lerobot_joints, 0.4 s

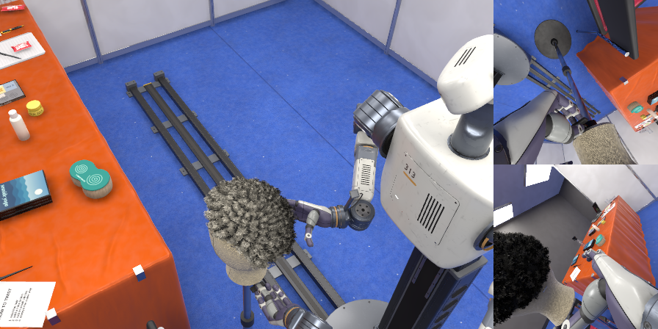R joints -38 35 -38 129 85 75 12, 316 -231 1028, 98 21 0, 21 -98 0, 96, tips 15 -37 106, 21 130 107, 4 130 108, -13 131 105, -30 123 86. L joints 47 25 -83 95 -105 33 -31, 447 -135 954, 5 -100 0, 0 0 100, 5, tips 15 -36 125, 21 -56 126, 4 -56 126, -13 -57 122, -28 -59 109. Torso joints 830. Base. Camera 755 387 2113, -31 -59 -74, -88 48 -1
{"right_j1.pos": -38.4, "right_j2.pos": 34.6, "right_j3.pos": -37.9, "right_j4.pos": 128.6, "right_j5.pos": 85.3, "right_j6.pos": 74.7, "right_j7.pos": 11.6, "right_grip.pos": 100, "right_thumb_x.pos": 15.4, "right_thumb_y.pos": -36.6, "right_thumb_z.pos": 105.7, "right_index_x.pos": 21.0, "right_index_y.pos": 129.8, "right_index_z.pos": 107.2, "right_middle_x.pos": 3.8, "right_middle_y.pos": 130.4, "right_middle_z.pos": 108.0, "right_ring_x.pos": -12.7, "right_ring_y.pos": 130.7, "right_ring_z.pos": 104.6, "right_little_x.pos": -30.0, "right_little_y.pos": 122.9, "right_little_z.pos": 86.0, "left_j1.pos": 47.0, "left_j2.pos": 25.0, "left_j3.pos": -83.0, "left_j4.pos": 95.3, "left_j5.pos": -105.1, "left_j6.pos": 32.5, "left_j7.pos": -31.0, "left_grip.pos": 5, "left_thumb_x.pos": 15.2, "left_thumb_y.pos": -36.2, "left_thumb_z.pos": 124.6, "left_index_x.pos": 21.0, "left_index_y.pos": -56.5, "left_index_z.pos": 125.6, "left_middle_x.pos": 4.1, "left_middle_y.pos": -56.3, "left_middle_z.pos": 125.8, "left_ring_x.pos": -12.5, "left_ring_y.pos": -57.0, "left_ring_z.pos": 121.9, "left_little_x.pos": -27.8, "left_little_y.pos": -58.8, "left_little_z.pos": 109.2, "t1.pos": 829.9, "forward.pos": 0.0, "left.pos": 0.0, "turn_left.pos": 0.0}

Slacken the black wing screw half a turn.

{"right_j1.pos": -38.4, "right_j2.pos": 34.7, "right_j3.pos": -37.9, "right_j4.pos": 128.6, "right_j5.pos": 85.3, "right_j6.pos": 74.7, "right_j7.pos": 11.7, "right_grip.pos": 100, "right_thumb_x.pos": 15.4, "right_thumb_y.pos": -36.5, "right_thumb_z.pos": 105.8, "right_index_x.pos": 21.0, "right_index_y.pos": 129.8, "right_index_z.pos": 107.1, "right_middle_x.pos": 3.9, "right_middle_y.pos": 130.5, "right_middle_z.pos": 107.9, "right_ring_x.pos": -12.6, "right_ring_y.pos": 130.3, "right_ring_z.pos": 104.8, "right_little_x.pos": -30.2, "right_little_y.pos": 124.3, "right_little_z.pos": 83.7, "left_j1.pos": 47.4, "left_j2.pos": 24.3, "left_j3.pos": -82.6, "left_j4.pos": 94.0, "left_j5.pos": -100.9, "left_j6.pos": 34.1, "left_j7.pos": -31.9, "left_grip.pos": 0, "left_thumb_x.pos": 18.2, "left_thumb_y.pos": -62.6, "left_thumb_z.pos": 112.8, "left_index_x.pos": 20.1, "left_index_y.pos": -42.4, "left_index_z.pos": 120.0, "left_middle_x.pos": 4.5, "left_middle_y.pos": -48.4, "left_middle_z.pos": 122.3, "left_ring_x.pos": -12.5, "left_ring_y.pos": -50.1, "left_ring_z.pos": 121.9, "left_little_x.pos": -27.8, "left_little_y.pos": -51.8, "left_little_z.pos": 109.2, "t1.pos": 829.9, "forward.pos": 0.0, "left.pos": -0.2, "turn_left.pos": 0.0}
